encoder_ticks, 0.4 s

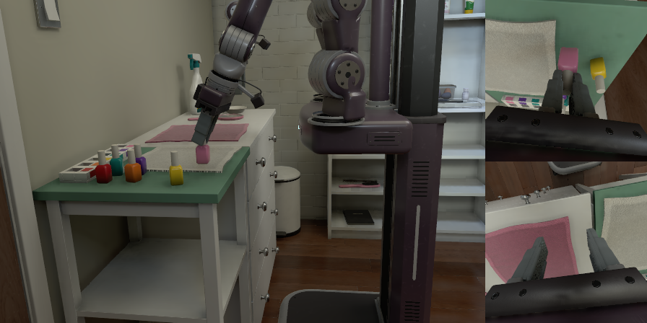R joints -16 7 -4 128 0 50 16, 338 -109 962, 0 0 -100, 0 100 0, 60. L joints 24 -2 20 135 70 14 -99, 365 272 891, 43 -5 -90, 14 99 1, 15. Torso joints 597. Base. Camera 106 1227 1086, 16 -95 -25, -99 -16 -4
1866,2125,1999,3504,2047,2612,2230,60,2322,2023,2278,3584,2841,2203,919,15,597,0,0,2048

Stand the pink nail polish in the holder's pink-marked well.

1867,2125,1999,3504,2047,2612,2229,60,2131,2224,2012,3590,2535,2164,1397,9,597,0,0,2048
